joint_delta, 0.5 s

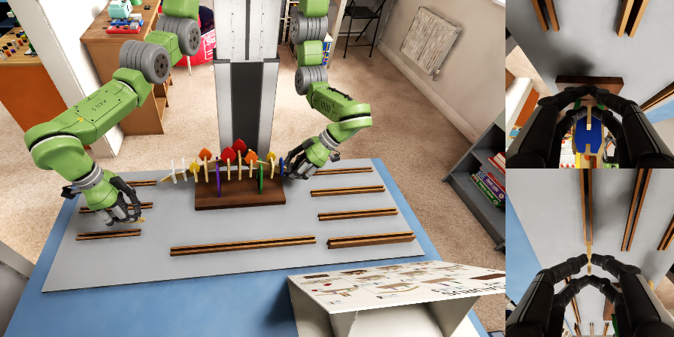R joints 25 25 51 16 152 121 -65, 582 -367 104, 0 25 -97, -100 0 0, 0, tips 19 -8 145, 18 7 146, -18 4 146, -18 -5 145. L joints 5 -10 34 84 89 -137 -121, 456 85 82, 0 -58 -82, 100 0 0, 0, tips 19 5 146, 18 -8 146, -18 -9 147, -18 9 146. Torso joints 745. Base. Camera 987 -115 698, -67 10 -74, 11 99 4

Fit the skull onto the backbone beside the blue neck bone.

R371326706573436627568500t500524485i500464475m500466475r500535475 L500500500500500500500500t500497499i500504498m500505498r500495498 B500500500
